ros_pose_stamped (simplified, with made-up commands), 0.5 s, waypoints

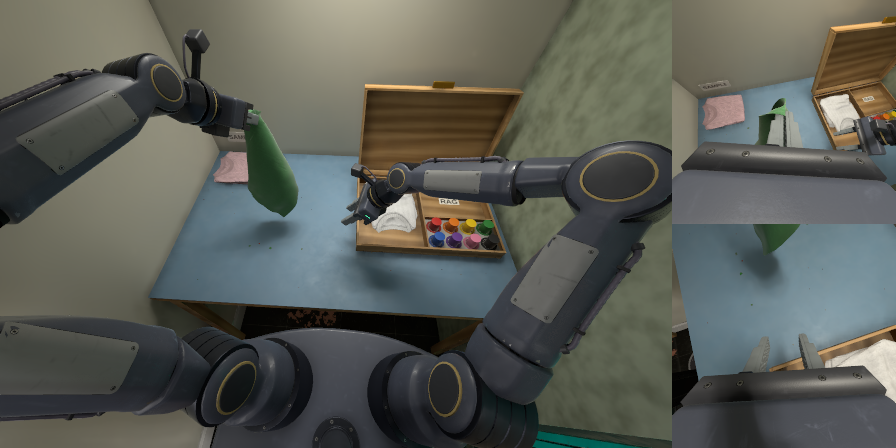R 482 9 130, 13 55 -82, 97 -23 0, 42. L 517 231 397, 73 -24 -64, -31 -95 0, 2. Base. Head 5 55. Camera 44 7 708, 57 5 -82, 9 -100 0
right_pose: {position: {x: 0.4821, y: 0.0085, z: 0.1296}, orientation: {x: -0.748, y: -0.593, z: -0.233, w: 0.185}}
right_gripper: {position: 0.0417}
left_pose: {position: {x: 0.5169, y: 0.2306, z: 0.3968}, orientation: {x: 0.895, y: -0.141, z: 0.417, w: 0.066}}
left_gripper: {position: 0.0017}
base: {forward: 0.0000, left: 0.0000, turn_left: 0.000}
head: {pan: 0.088, tilt: 0.961}

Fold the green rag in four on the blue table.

left_pose: {position: {x: 0.5169, y: 0.2305, z: 0.3969}, orientation: {x: 0.895, y: -0.142, z: 0.417, w: 0.066}}
left_gripper: {position: 0.0011}
head: {pan: 0.086, tilt: 0.961}
